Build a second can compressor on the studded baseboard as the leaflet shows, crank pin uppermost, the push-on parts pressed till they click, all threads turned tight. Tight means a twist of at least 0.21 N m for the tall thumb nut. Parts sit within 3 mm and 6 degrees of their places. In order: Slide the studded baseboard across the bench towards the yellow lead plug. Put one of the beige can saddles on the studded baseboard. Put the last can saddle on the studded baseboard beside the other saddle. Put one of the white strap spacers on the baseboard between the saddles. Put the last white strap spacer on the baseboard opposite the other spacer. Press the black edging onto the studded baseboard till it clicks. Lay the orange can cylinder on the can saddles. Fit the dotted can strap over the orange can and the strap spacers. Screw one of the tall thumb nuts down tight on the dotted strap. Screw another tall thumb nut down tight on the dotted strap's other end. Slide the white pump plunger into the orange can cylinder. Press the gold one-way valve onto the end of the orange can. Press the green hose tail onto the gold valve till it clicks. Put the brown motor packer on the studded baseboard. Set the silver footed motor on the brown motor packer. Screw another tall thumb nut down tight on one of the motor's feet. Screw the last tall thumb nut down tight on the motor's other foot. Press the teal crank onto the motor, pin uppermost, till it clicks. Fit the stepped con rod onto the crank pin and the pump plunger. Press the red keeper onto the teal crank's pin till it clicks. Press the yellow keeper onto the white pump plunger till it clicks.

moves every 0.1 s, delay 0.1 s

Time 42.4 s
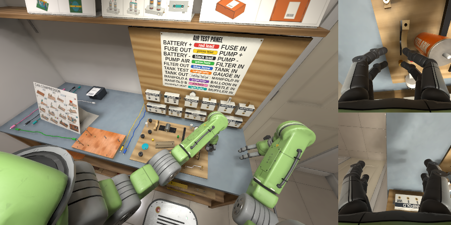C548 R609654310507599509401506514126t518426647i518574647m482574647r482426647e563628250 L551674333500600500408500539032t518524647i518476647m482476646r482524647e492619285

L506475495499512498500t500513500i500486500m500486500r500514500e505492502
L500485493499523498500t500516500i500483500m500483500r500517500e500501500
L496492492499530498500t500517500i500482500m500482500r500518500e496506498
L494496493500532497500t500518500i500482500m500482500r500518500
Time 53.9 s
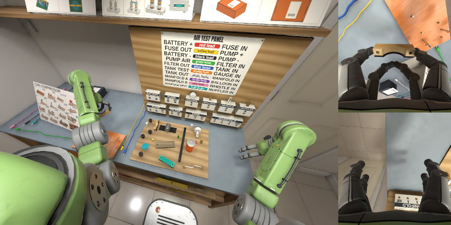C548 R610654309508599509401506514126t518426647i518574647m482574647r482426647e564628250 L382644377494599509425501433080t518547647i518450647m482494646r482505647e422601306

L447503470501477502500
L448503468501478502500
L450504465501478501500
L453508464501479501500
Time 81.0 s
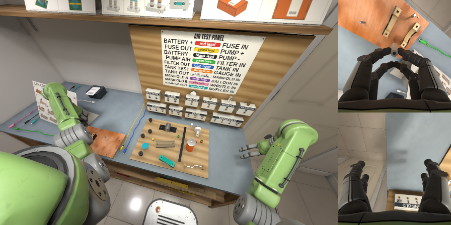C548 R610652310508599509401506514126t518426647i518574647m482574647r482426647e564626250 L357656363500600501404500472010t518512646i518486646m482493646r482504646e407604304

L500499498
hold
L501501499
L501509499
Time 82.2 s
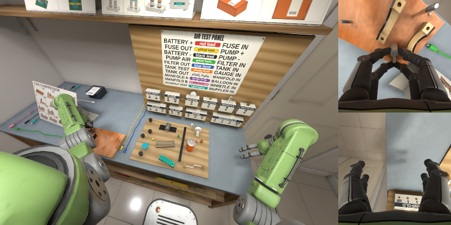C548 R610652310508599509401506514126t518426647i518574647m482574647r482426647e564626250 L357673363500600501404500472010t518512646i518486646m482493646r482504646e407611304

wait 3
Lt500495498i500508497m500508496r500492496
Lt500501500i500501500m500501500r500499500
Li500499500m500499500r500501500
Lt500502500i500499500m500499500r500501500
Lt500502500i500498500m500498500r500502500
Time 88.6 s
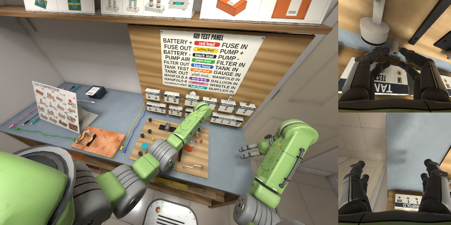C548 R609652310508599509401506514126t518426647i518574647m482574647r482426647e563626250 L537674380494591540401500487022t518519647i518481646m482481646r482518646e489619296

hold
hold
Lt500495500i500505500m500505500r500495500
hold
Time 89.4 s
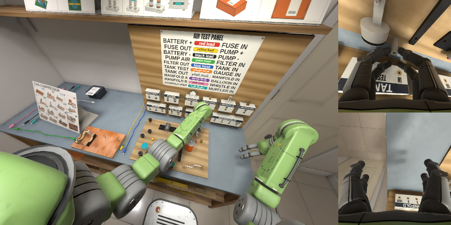C548 R609652310507599509401506514126t518426647i518574647m482574647r482426647e563626250 L537674380495591540401500487013t518514647i518484647m482486647r482513647e489619296

Li500500499m500505500r500494500
Lm500505500r500494500
Lm500505500r500494500
Lt500497499i500504499m500503499r500497499
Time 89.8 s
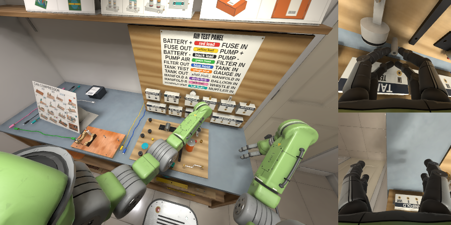C548 R609652310507599509401506514126t518426647i518574647m482574647r482426647e563626250 L537674380495591540401500487014t518514647i518484647m482492647r482507647e489619296

Lt500492497i500510497m500508496r500492495
Lt500488495i500516494m500514492r500486492
Lt500488495i500517493m500515492r500485492
Li500517493
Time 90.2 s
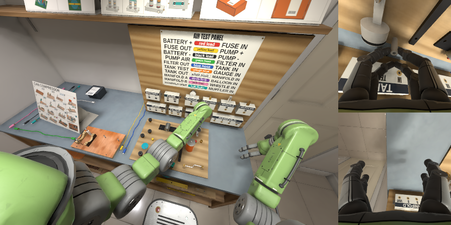C548 R609652310507599509401506514126t518426647i518574647m482574647r482426647e563626250 L537674380495591540401500487010t518512646i518486646m482494646r482505646e489619296

hold
hold
L496484500500499500500
L490468500500497500500
L475461498499495500500
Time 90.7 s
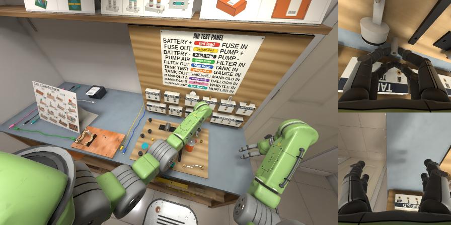C548 R609652310507599509401506514126t518426647i518574647m482574647r482426647e562625250 L536672380494591540401500486010t518512646i518486646m482494646r482505646e489618296

L458465494499494500500
L445470493499492499500
L438477492498491499500
L436482492498490500500
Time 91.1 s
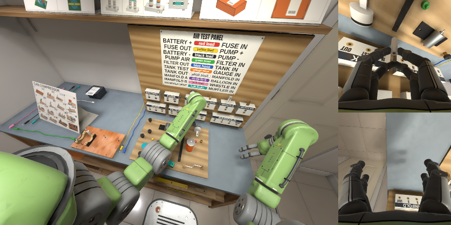C548 R609652310507599509401506514126t518426647i518574647m482574647r482426647e562625250 L521657378492592539402501478010t518512646i518486646m482494646r482505646e481618293

L437485492498490501500
L436487491498489501500
L436489490498489500500
L435491490498488500500
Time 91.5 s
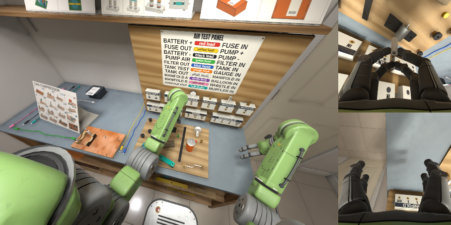C548 R610652310507599509401506514126t518426647i518574647m482574647r482426647e563626250 L496651375488593536407502465010t518512646i518486646m482494646r482505646e470620288

L434492490498488501500
L435492490499488501500
L435493489499488501500
L435494488499488501500
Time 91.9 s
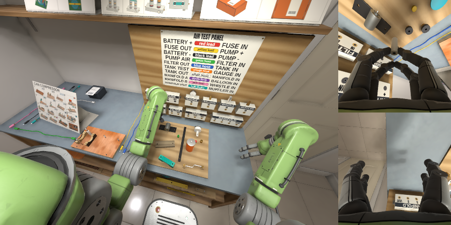C548 R610652310507599509401506514126t518426647i518574647m482574647r482426647e563626250 L469647371483593532414502450010t518512646i518486646m482494646r482505646e460620283

L436495488499488501500
L436495487500488501500
L436495487500488501500
L436496486500489501500
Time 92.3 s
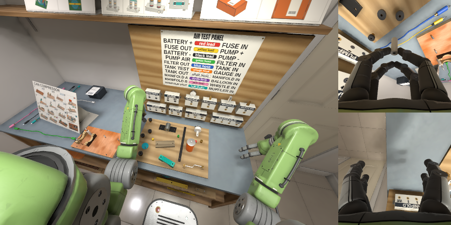C548 R610652310507599509401506514126t518426647i518574647m482574647r482426647e563626250 L442645366478593528423501436010t518512646i518486646m482494646r482505646e453620279

L437496485500489501500
L437497485500489501500
L437497484500489502500
L437498483500489502500
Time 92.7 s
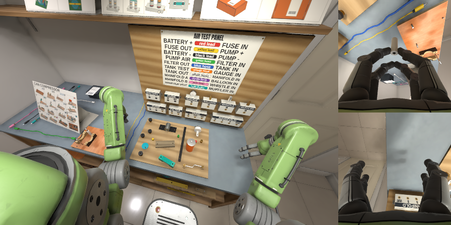C548 R610652310507599509401506514126t518426647i518574647m482574647r482426647e563626250 L416643360474593525434501425010t518512646i518486646m482494646r482505646e446620278

L438498483501489502500
L438499482501489502500
L438499482501490502500
L438499482501491502500
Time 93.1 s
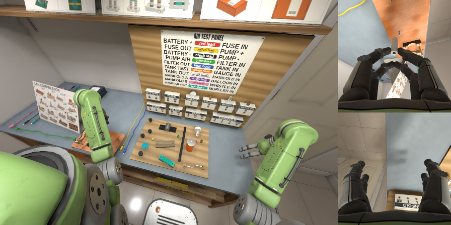C548 R610652310507599509401506514126t518426647i518574647m482574647r482426647e563626250 L389643353469593521447501415010t518512646i518486646m482494646r482505646e439620278

L439500481501491502500
L439502481501491502500
L442504481501492502500
L455508484501494502500
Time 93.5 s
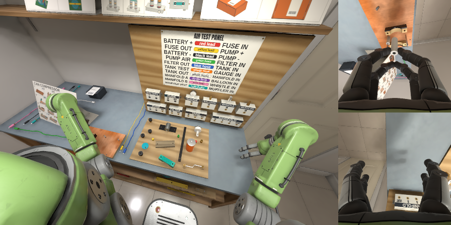C548 R610652310508599509401506514126t518426647i518574647m482574647r482426647e563626250 L364644346465592517458501409010t518512646i518486646m482494646r482505646e429619280

L470512489
L486509494
L496503497500499501500
hold
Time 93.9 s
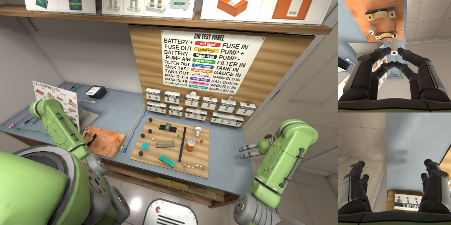C548 R610652310508599509401506514126t518426647i518574647m482574647r482426647e564626250 L350648341463592516463501407010t518512646i518486646m482494646r482505646e423619281

hold
hold
hold
L501499499
L502499499
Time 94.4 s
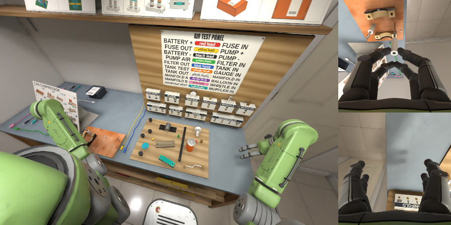C548 R610652310508599509401506514126t518426647i518574647m482574647r482426647e563626250 L349648341462591515464501407010t518512646i518486646m482494646r482505646e423619281

hold
hold
hold
L501500498
L501502498
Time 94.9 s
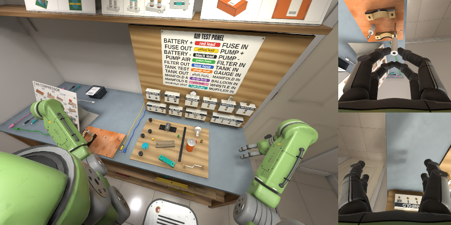C548 R610652310508599509401506514126t518426647i518574647m482574647r482426647e563626250 L350648341462591515464501407010t518512646i518486646m482494646r482505646e423619281

L500503499
L500504499
L501504499
L501504499
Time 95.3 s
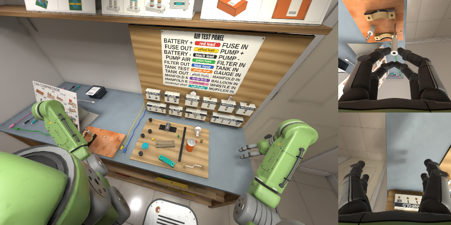C548 R610652310508599509401506514126t518426647i518574647m482574647r482426647e563626250 L350649341462591515464501407010t518512646i518486646m482494646r482505646e424620280

L501504499
L500505499
L500505499
L500505498
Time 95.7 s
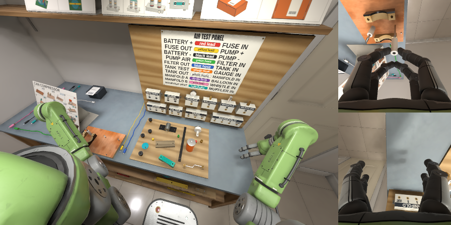C548 R610652310508599509401506514126t518426647i518574647m482574647r482426647e563626250 L350651341462591515464501407010t518512646i518486646m482494646r482505646e424621280

L501503498
L501501499
hold
hold
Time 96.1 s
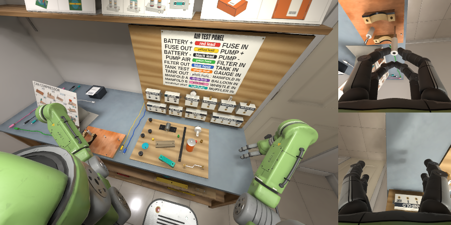C548 R610652310508599509401506514126t518426647i518574647m482574647r482426647e563626250 L350653341462591515464501407010t518512646i518486646m482494646r482505646e424622280

hold
L500510498
L500520498
L501525499
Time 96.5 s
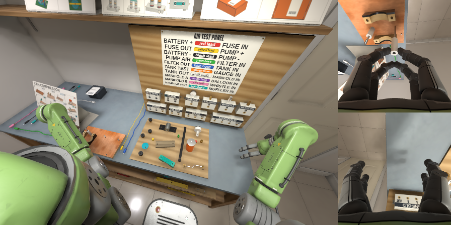C548 R610652310508599509401506514126t518426647i518574647m482574647r482426647e563626250 L350655341462591515464501407010t518512646i518486646m482494646r482505646e424622279

L500525499
L501525499
L501523499
L501517499
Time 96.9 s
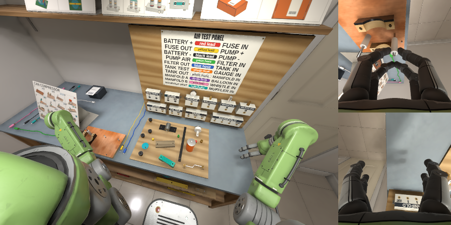C548 R610652310508599509401506514126t518426647i518574647m482574647r482426647e563626250 L350666341463591515464501407010t518512646i518486646m482494646r482505646e426626278

L501511499
L501505499
hold
hold
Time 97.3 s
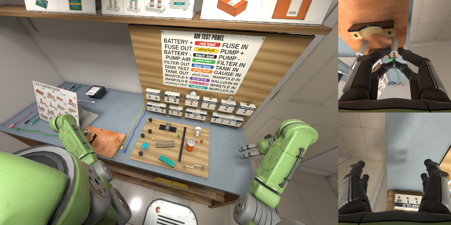C548 R610652310508599509401506514126t518426647i518574647m482574647r482426647e563626250 L350671341462591515464501407010t518512646i518486646m482494646r482505646e427628277

hold
Lt500495498i500509497m500507497r500492497
Lt500499500i500501500m500501500r500499500
Lt500501500i500499500m500499500r500501500
Lt500501500i500498500m500499500r500502500
Lt500502499i500498499m500498499r500502499
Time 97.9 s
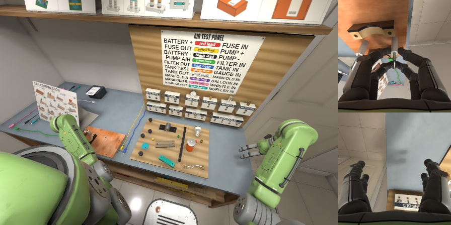C548 R610652310508599509401506514126t518426647i518574647m482574647r482426647e563626250 L350672341462591515464501407013t518513647i518485647m482493646r482507647e427628277

L500500499t500503499i500498499m500497499r500502499
Lt500508500i500492500m500488500r500513500
Lm500487501r500513501
Li500496501r500511501
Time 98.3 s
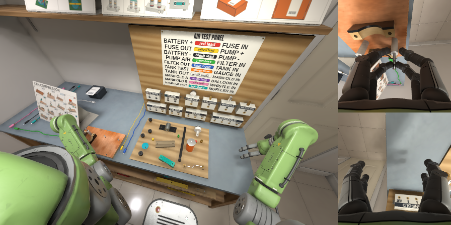C548 R610652310508599509401506514126t518426647i518574647m482574647r482426647e563626250 L350672341462591515464501407020t518518646i518481646m482489645r482511646e427628277

Lt500501500i500500501
L500491499i500501500
L500477499m500499500
L504463499501500500500
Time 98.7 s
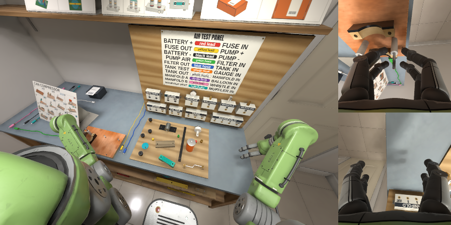C548 R610652310508599509401506514126t518426647i518574647m482574647r482426647e563626250 L350671341462591515464501407028t518522647i518477647m482479646r482521647e426628277

L510455501501499499500
L525460503501495498500
L543475507502491496500
L557490509503488495500
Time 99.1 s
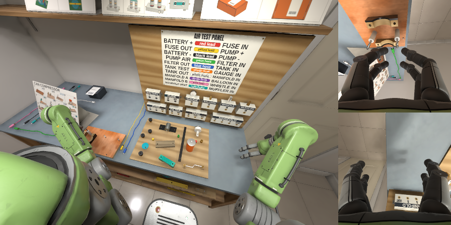C548 R610652310508599509401506514126t518426647i518574647m482574647r482426647e564626250 L355654342463591516467503406028t518522646i518478647m482478646r482522647e427623278

L561495509503487494500
L562497509504486493500
L561499508504485493500
L561500508503483493500
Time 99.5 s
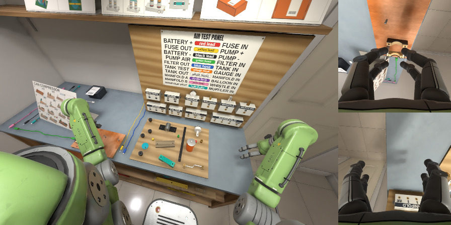C548 R610652310508599509401506514126t518426647i518574647m482574647r482426647e563626250 L379651346467593514485510402028t518522646i518478646m482478646r482522647e437621276

L562501508503483493500e516495498
L562501507503483492500e514499500
L561501506503482492500e513500500
L561502506503481493500e512498502
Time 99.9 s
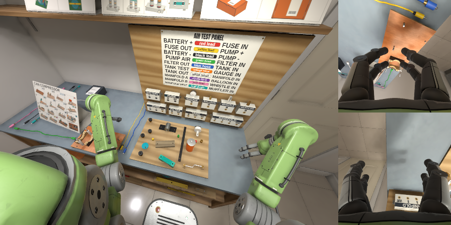C548 R610652310508599509401506514126t518426647i518574647m482574647r482426647e563625250 L404651350472595512510515402028t518522646i518478647m482478646r482522647e444619274

L562502506503481493500e512497504
L561502505502481492500e512497506
L561503504502481492500e512496508
L561504504502481493500e513496508
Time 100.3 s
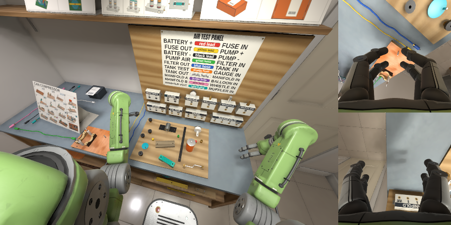C548 R610652310508599509401506514126t518426647i518574647m482574647r482426647e563626250 L430652352478597509538517409028t518522646i518478647m482478646r482522647e449619275

Re500501500 L561504503501481493500e513493508
Re500502501 L562504503501481493500e514493510
L562504502501481493500
L562505501501481494500
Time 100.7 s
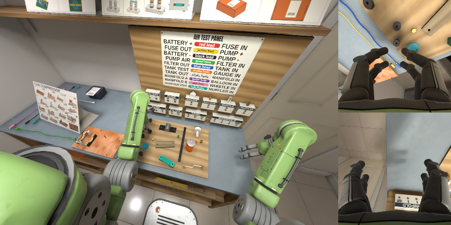C548 R610653310508599509401506514126t518426647i518574647m482574647r482426647e563627250 L456655354484599506562515423028t518522646i518478647m482478646r482522647e455617278

L561506501501481494500e517493511
L560507501500482494500
L561508500500482494500
L561509500500483494500
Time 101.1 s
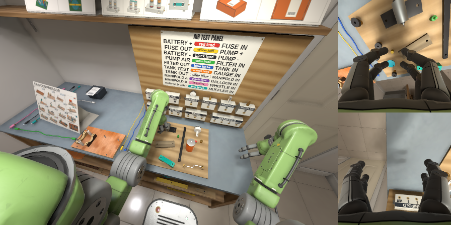C548 R610653310508599509401506514126t518426647i518574647m482574647r482426647e563626250 L481657355490599503582510443028t518522646i518478647m482478646r482522647e462613283

L560511499500484495500
L559514499500485495500
L557518499500486495500
L546522498500488496500
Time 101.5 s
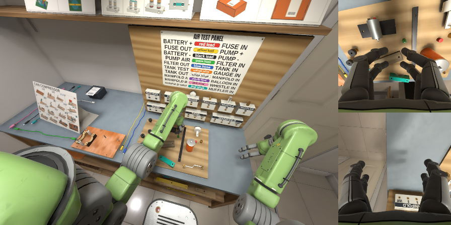C548 R610653310508599509401506514126t518426647i518574647m482574647r482426647e563626250 L507662355495600501593505464028t518522646i518478647m482478646r482522647e472610288

L530525497500491497500
L515521497500495497500
L505510498
L500502499
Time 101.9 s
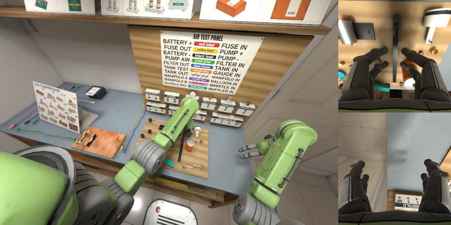C548 R609653310508599509401506514126t518426647i518574647m482574647r482426647e562626250 L521671355499600499597501477028t518522646i518478647m482478646r482522647e478611291

hold
hold
hold
L499500500
L498500500
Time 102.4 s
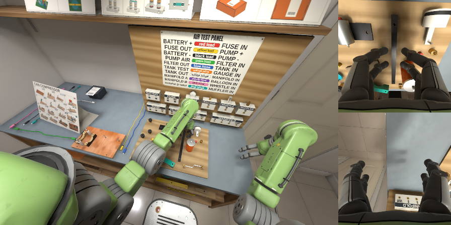C548 R610653310508599509401506514126t518426647i518574647m482574647r482426647e563626250 L522672355500600500597500477028t518522646i518478647m482478646r482522647e478612291

hold
hold
hold
L498510498t500499500i500502500m500502500r500498500
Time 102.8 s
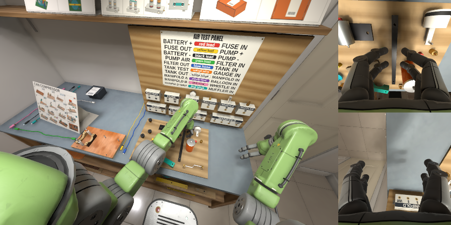C548 R610653310507599509401506514126t518426647i518574647m482574647r482426647e563626250 L521672355500600500597500477028t518522646i518478647m482478646r482522647e478612291

L498520498t500495499i500507498m500507498r500492498
L498524498t500499500i500502500m500501500r500498500
L498521499t500495499i500507498m500507498r500493498
L499518499t500501501i500498501m500498501r500503501e500511500
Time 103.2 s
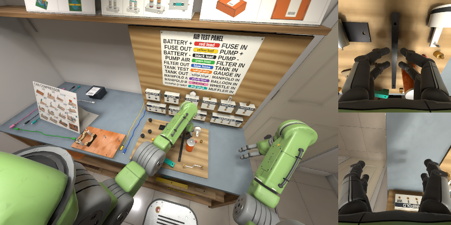C548 R610653310508599509401506514126t518426647i518574647m482574647r482426647e563626250 L521679355500600500597500477021t518519646i518482646m482482646r482517646e478614291

L499513499
L499506499r500504501
Lt500501500
hold
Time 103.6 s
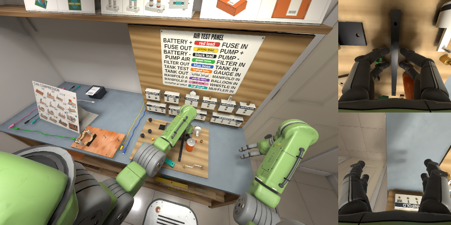C548 R609652310507599509401506514126t518426647i518574647m482574647r482426647e563626250 L521683355500600500597500477022t518519647i518481646m482481646r482519646e477617291

hold
Lt500495500i500504500m500504500r500496500
hold
Lt500495500i500504500m500504500r500496500
Lt500495500i500504500m500504500r500496500
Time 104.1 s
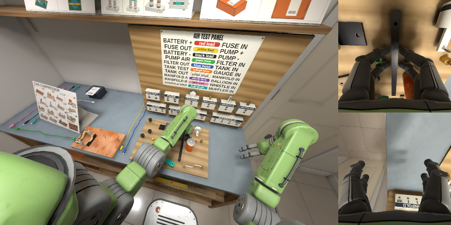C548 R610652310507599509401506514126t518426647i518574647m482574647r482426647e563626250 L521683355500600500597500477017t518516647i518483646m482483646r482517646e477617291

Lt500495500i500505500m500504500r500496500
Lt500500499i500499500m500499500r500495500
Lt500497498i500504498m500504498r500496498
Lt500493497i500509496m500509496r500492496
Lt500490496i500515494m500515494r500488494
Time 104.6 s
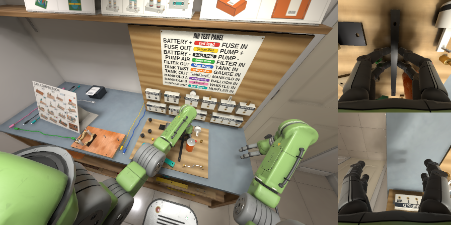C548 R610652310507599509401506514126t518426647i518574647m482574647r482426647e563626250 L521683355500600500597500477013t518514646i518485646m482485646r482514646e477617291

Lm500514495r500488495
L499492498
L499477499
L492462500500503500500
L478454501500508500500
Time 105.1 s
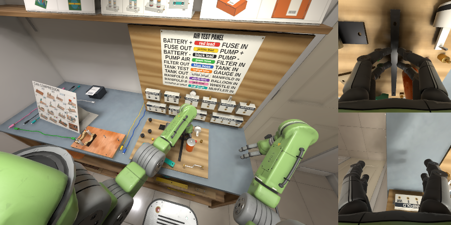C548 R610652310507599509401506514126t518426647i518574647m482574647r482426647e563626250 L521679355500600500597500477011t518513646i518486646m482486646r482513646e477615291

L462457501500513501500
L448466499499516501500
L439476497499519500500e474500489
L436483496499520500500e474505487
